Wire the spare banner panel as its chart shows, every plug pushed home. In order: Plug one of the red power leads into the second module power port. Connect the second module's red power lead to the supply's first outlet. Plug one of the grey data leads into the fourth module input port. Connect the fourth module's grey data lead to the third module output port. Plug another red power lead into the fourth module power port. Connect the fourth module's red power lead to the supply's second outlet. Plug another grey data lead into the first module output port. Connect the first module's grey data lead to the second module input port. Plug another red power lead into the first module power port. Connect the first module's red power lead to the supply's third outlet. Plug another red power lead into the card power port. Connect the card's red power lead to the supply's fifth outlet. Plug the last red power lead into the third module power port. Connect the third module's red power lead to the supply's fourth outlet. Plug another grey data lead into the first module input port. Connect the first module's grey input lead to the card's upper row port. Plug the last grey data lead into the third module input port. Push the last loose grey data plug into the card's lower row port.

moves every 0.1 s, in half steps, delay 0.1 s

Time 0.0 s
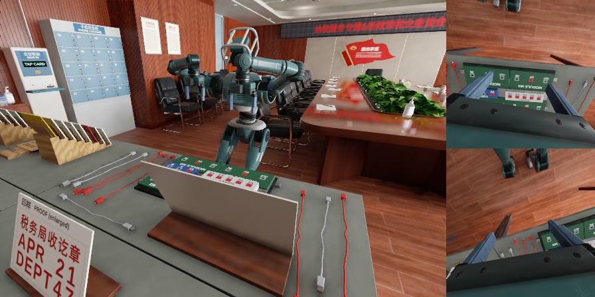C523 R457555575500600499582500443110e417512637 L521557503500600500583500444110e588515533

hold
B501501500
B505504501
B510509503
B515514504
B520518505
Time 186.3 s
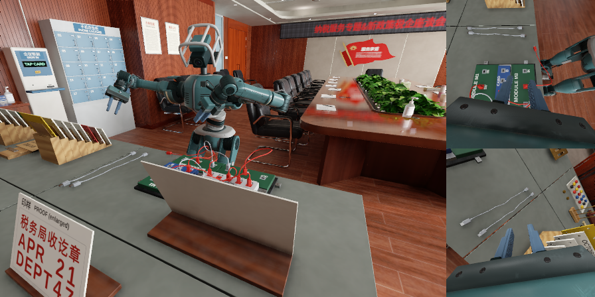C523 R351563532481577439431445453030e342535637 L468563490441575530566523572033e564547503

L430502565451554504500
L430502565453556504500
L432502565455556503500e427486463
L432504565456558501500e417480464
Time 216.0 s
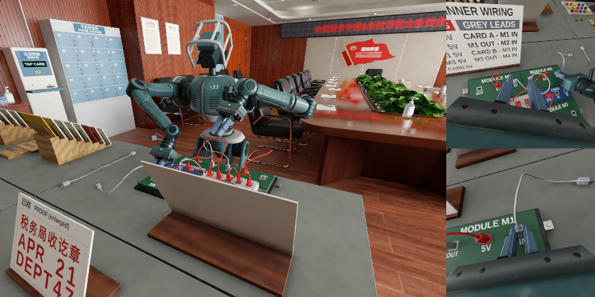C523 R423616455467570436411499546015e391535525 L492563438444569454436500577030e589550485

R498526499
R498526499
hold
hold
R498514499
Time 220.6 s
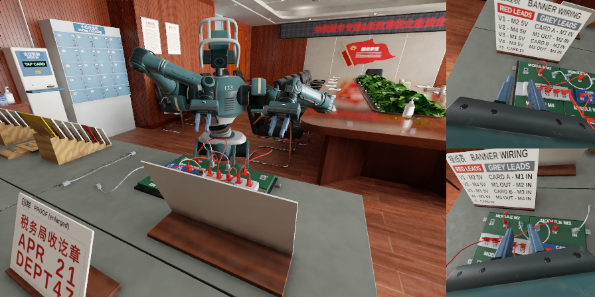C523 R477564450491571431401499512033e412501498 L546563434463569438414500551030e621550512

R434502499515492513500
R409504497521488519500
R389504496527484521500e415514545
R376504496529482521500e413518553
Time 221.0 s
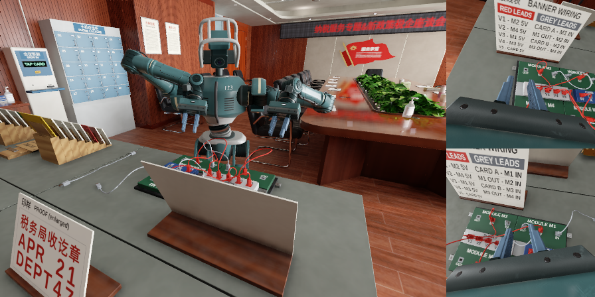C523 R459565450487579441401486503033e397503505 L546563434463569438414500551030e621550512

R373502497529480521500e421524553
R373502497531480522500e431528550
R374502495532478520500e442528547
R374504495532478518500
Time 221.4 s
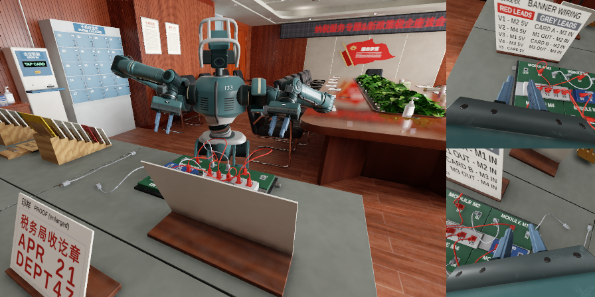C523 R433565449482588457405473484033e382509516 L546563434463569438414500551030e621550512

R373506497532478518500
R373514497533476516500
R380524497533476514500
R382536498534476512500e484520510
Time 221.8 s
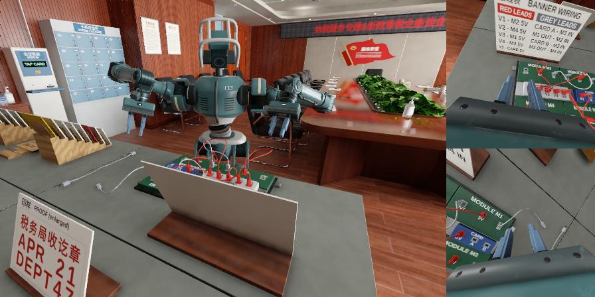C523 R406568448478594475413469462033e374515522 L546563434463569438414500551030e621550512

R390554498534476512500
R398568498533474510500
R410584500533474508500
R418592500534476506500
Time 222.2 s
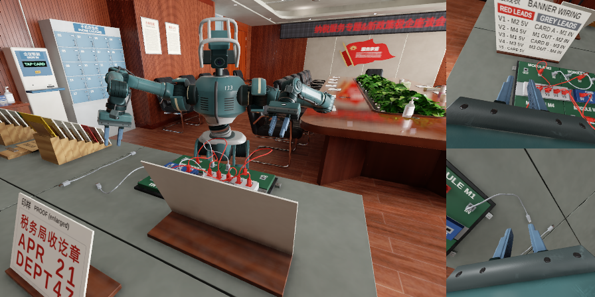C523 R385582448474596494423476440033e372521520 L546563434463569438414500551030e621550512

R429602499534476506500e505554462
R439604500534476504500e511558457
R447604503533476502500e518552453
R456590501527480500500e523538459
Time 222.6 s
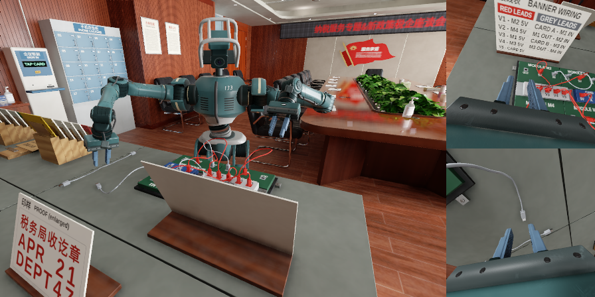C523 R371603448471595514435491424033e375532512 L546563434463569438414500551030e621550512

R468566501519486499500e518534468
R481542501513490500500e513526479
R492520500
hold
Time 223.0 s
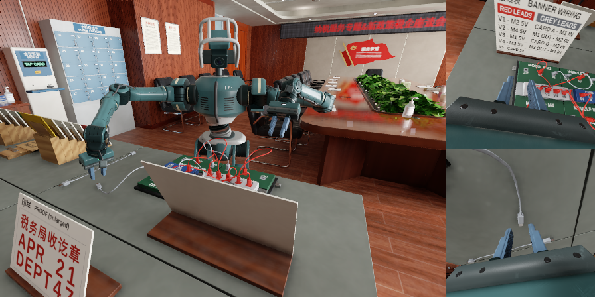C523 R366614448470593522441500419033e378538506 L546563434463569438414500551030e621550512

hold
R500500500
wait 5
R497506503505502506500
R494514505511506512500
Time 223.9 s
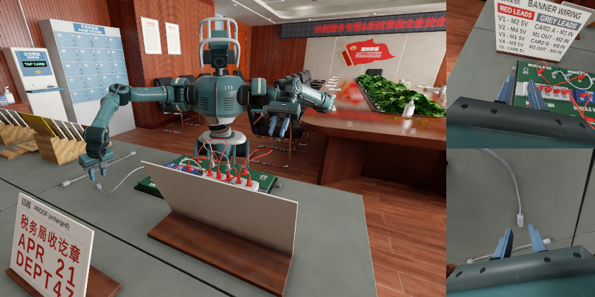C523 R366614448469592523441500419033e378538506 L546563434463569438414500551030e621550512

R492522506518512522500e532532462
R489528507523516528500
R489534509526518531500
R488532507525518528500
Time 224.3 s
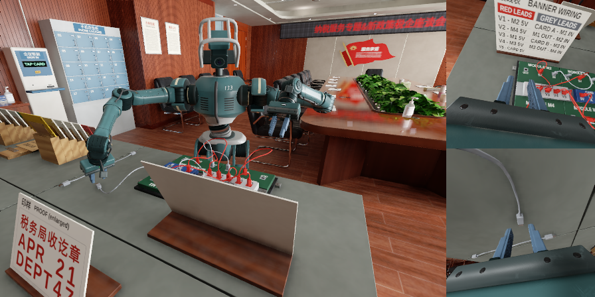C523 R364619449458583537434501425033e387546496 L546563434463569438414500551030e621550512

R492530506518512522500
R496526505512508514500
R498520501
R500514500501500502467
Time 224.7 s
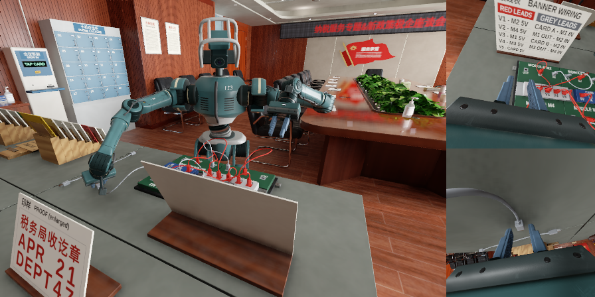C523 R363625451451571551427500431033e397556490 L546563434463569438414500551030e621550512

hold
hold
hold
hold
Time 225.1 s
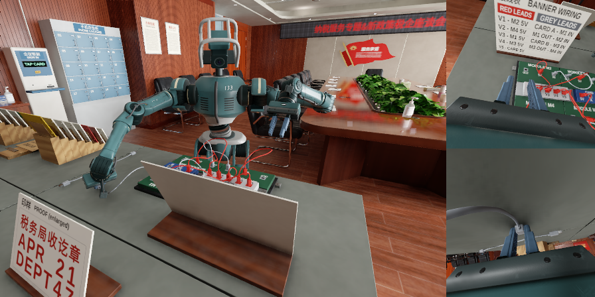C523 R363626451451571551428500431015e398556490 L546563434463569438414500551030e621550512

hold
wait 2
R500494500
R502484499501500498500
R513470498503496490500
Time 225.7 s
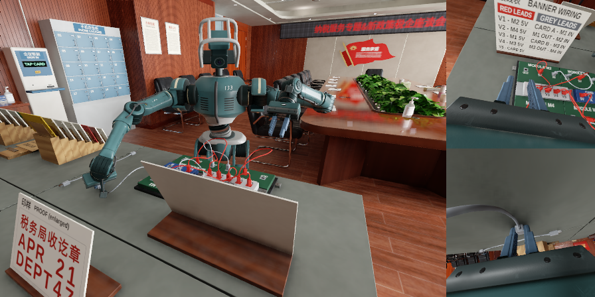C523 R363624450451571551428501431014e397555490 L546563434463569438414500551030e621550512

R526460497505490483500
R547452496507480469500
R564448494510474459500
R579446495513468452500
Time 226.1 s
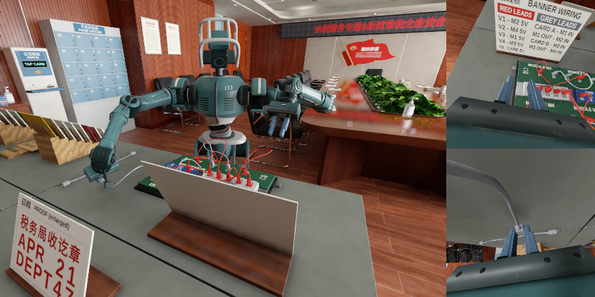C523 R372615449459577549439517422015e392546493 L546563434463569438414500551030e621550512

R584448498514464448500
R587448501514462446500
R589448504512462447500
R589446508512462447500
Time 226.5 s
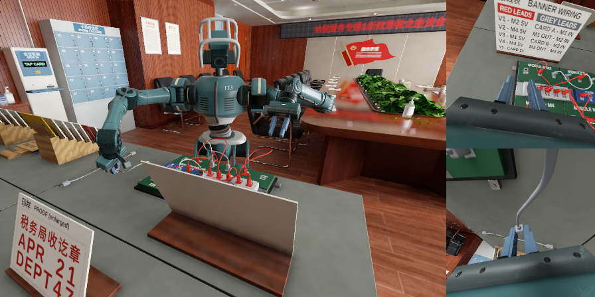C523 R393603450479586547479543412015e390539495 L546563434463569438414500551030e621550512

R588446512510462447500
R588446514507462448500e499470504
R587446518507462450500e501468504
R587444522507460448500e503466505
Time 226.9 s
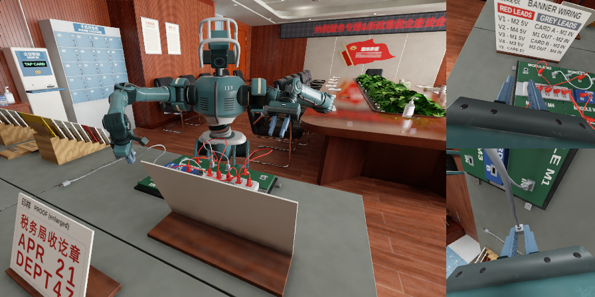C523 R409593453495587549516549414015e389533497 L546563434463569438414500551030e621550512

R586444526505460447500e501472504
R586444528505462447500e498484508
R582442531503462449500e497492503
R579442534503462449500
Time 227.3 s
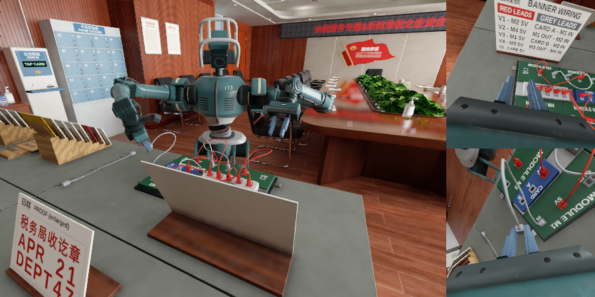C523 R426581459513584553557538427015e388529498 L546563434463569438414500551030e621550512

R578442538503462449500
R573448543503466449500
R567458541502468451500
R554484535500472458500
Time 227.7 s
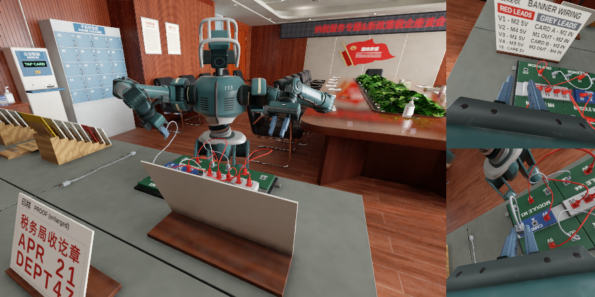C523 R442570467527576559583512446015e387531499 L546563434463569438414500551030e621550512

R540514527500480471500
R522550517501490484500e494528500
R510578507500496492500e497534497
R503594503e500540494
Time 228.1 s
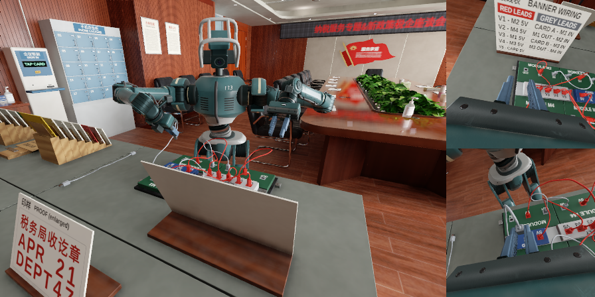C523 R448578472532571562589499455015e386537498 L546563434463569438414500551030e621550512

R500598500e502544492
R498596499e504540493
R498590499
R500578500
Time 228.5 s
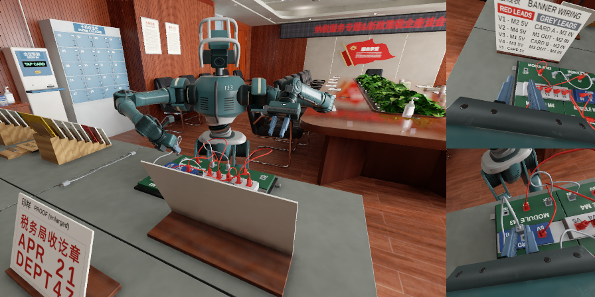C523 R448599471532571563589499455015e387546497 L546563434463569438414500551030e621550512

R500560500
R500540500
R500524500
R500510500
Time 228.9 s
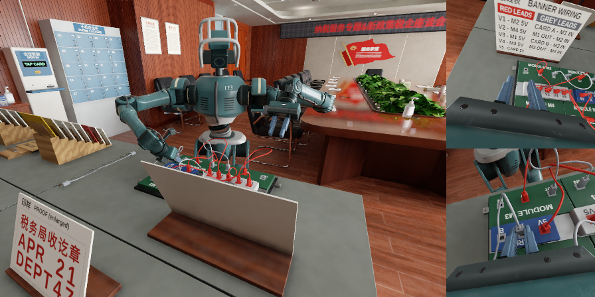C523 R448608471532571562589499455015e388550496 L546563434463569438414500551030e621550512

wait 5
R500498500
hold
hold
hold
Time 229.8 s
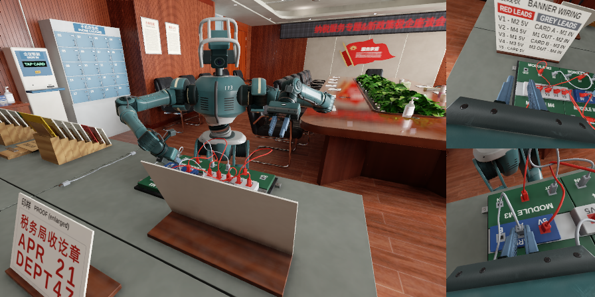C523 R448608471532571562589499455015e388550496 L546563434463569438414500551030e621550512

R500502500
R499504502502498501500
R499508502
R499510502
R500510500
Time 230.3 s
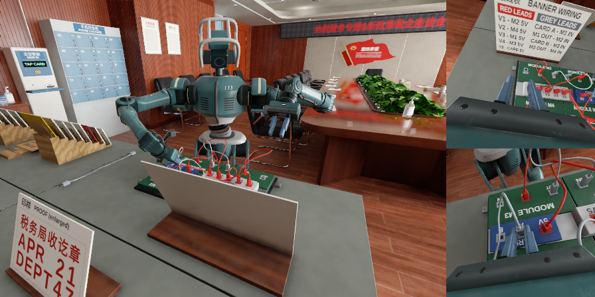C523 R448610472532571563590500455015e388551496 L546563434463569438414500551030e621550512

R500510500
R500510500
R500512500
R500514500
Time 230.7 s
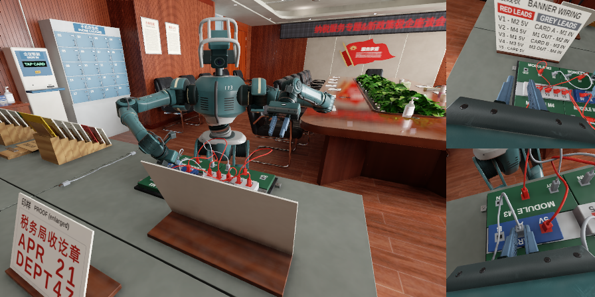C523 R448611472532571563589500455015e388552496 L546563434463569438414500551030e621550512

R500514500
R500514500
R500518500
R500520500
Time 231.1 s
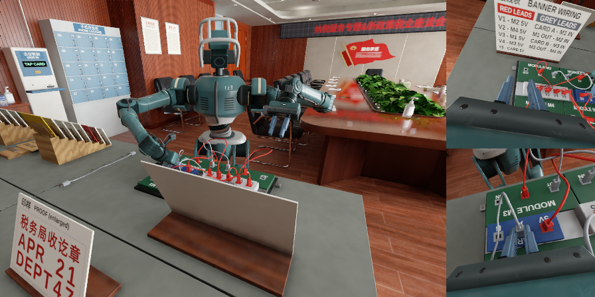C523 R448612472532570564590500456015e389553496 L546563434463569438414500551030e621550512

R499524502
R500520500
R500524500
R500528500
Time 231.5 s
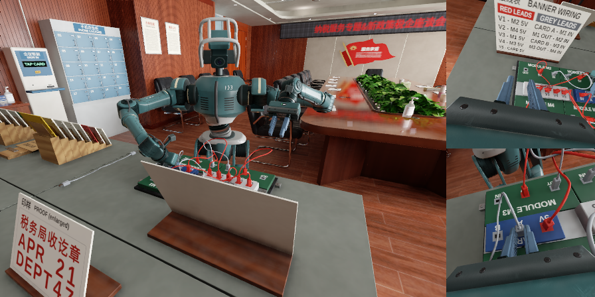C523 R447613472532570564590499456015e389554496 L546563434463569438414500551030e621550512

hold
hold
R499514502
R500504500497502503515e495488503
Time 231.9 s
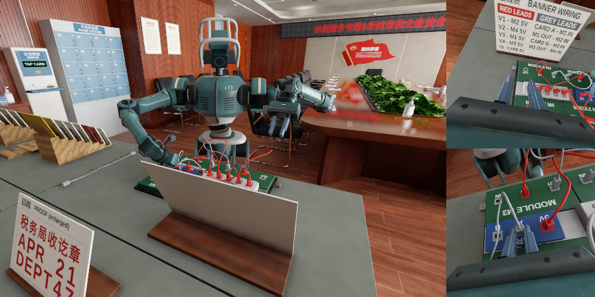C523 R447613472532570564590499456015e389554496 L546563434463569438414500551030e621550512

R500500500
R502496501498500501500
hold
R501498498
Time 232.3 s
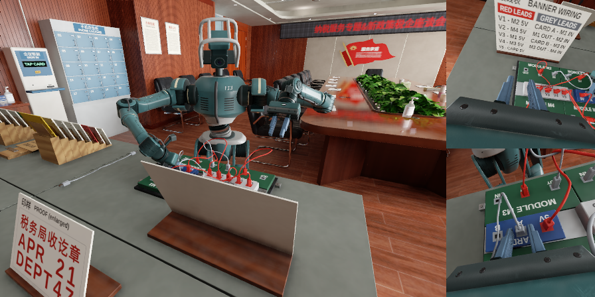C523 R448613472531571563589500455030e389552496 L546563434463569438414500551030e621550512

R496490493
R492480485
R486462471
R480444456500500500503
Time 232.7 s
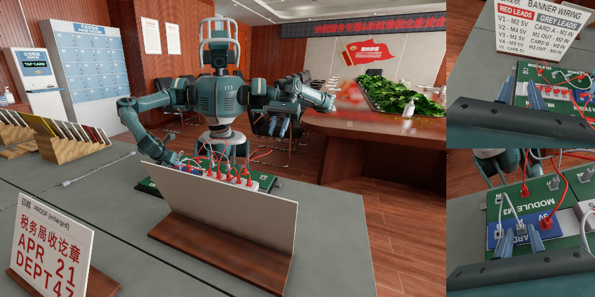C523 R446609469531571563589500455030e390551495 L546563434463569438414500551030e621550512

R473426444
R470416441
R473406446498500499500
R473404458498500501500
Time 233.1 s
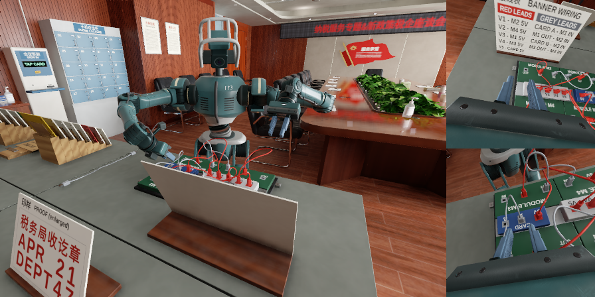C523 R440592457532571563589500455033e394544491 L546563434463569438414500551030e621550512

R461416476493500504500e501450502
R447436490485500508500e480442519
R420466501478500512500e454448542
R400494505470500516500e440462555
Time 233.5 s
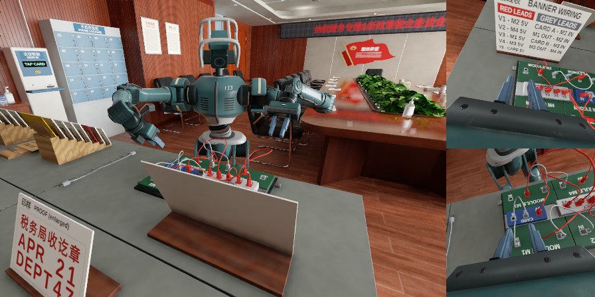C523 R429578454528579555589500455033e391533495 L546563434463569438414500551030e621550512

R385516507465500519500e430480566
R379524507463500518500e430490573
R375530506463500520500
R379530507465500521500
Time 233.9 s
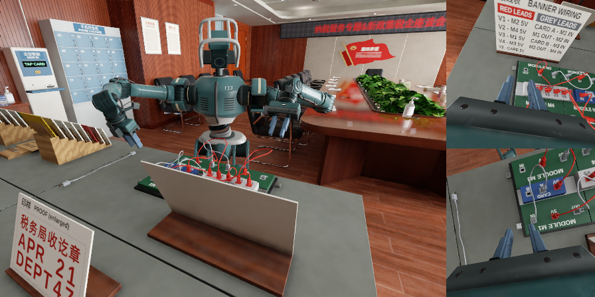C523 R404583455517593532589500455033e376530510 L546563434463569438414500551030e621551512

R377530507463500520500
R377530507463498520500
R379530505463498520500
R379528505463500520500
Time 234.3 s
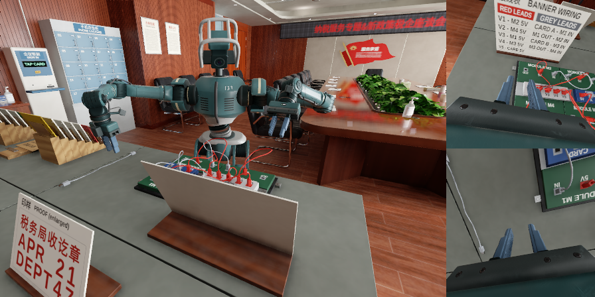C523 R379589456503600506589500455033e365534527 L546563434463569438414500551030e621550512

R377530505463500520500
R377532507463500520500
R383538506463500518500
R388546506461500519500
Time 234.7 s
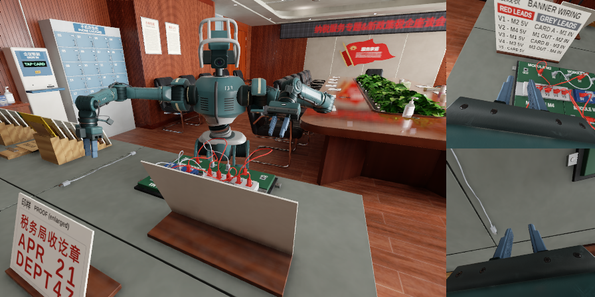C523 R350597457488596475589500455033e360541544 L546563434463569438414500551030e621550512

R394558504461500519500
R403566504463500520500
R415570504465502519500
R430564502468500515500
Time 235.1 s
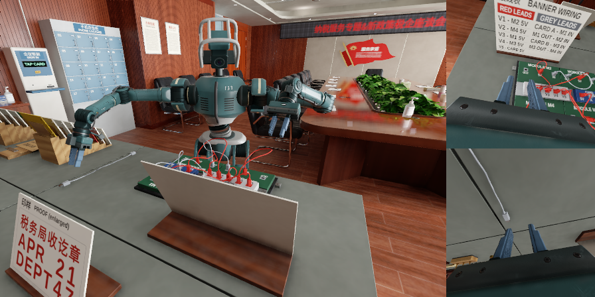C523 R333608458476586454589501455033e359546556 L546563434463569438414500551030e621550512

R451550502476500511500
R468534501483500507500
R487518500
R496506499
